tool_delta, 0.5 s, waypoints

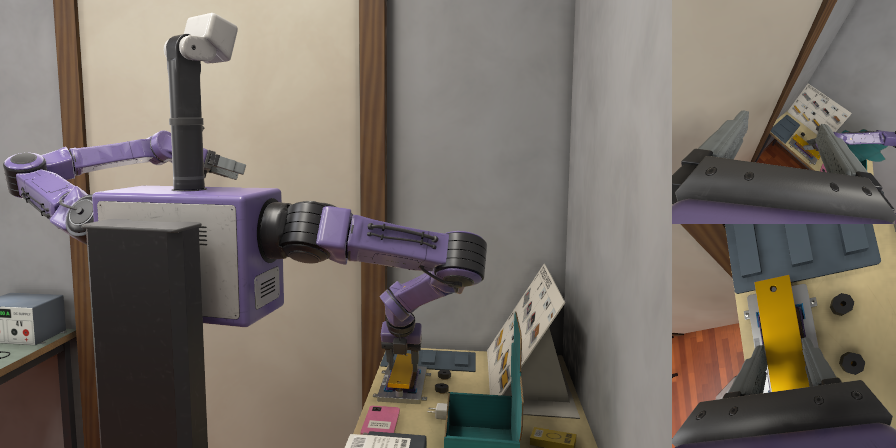R 162 591 1618, 8 90 44, 98 0 -20, 50. L -271 115 1826, 91 32 24, 32 -20 -93, 94. Base. Camera 1446, 0 14 99, 100 1 0

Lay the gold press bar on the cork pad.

R496500509500500500492 L499501500 B500500500
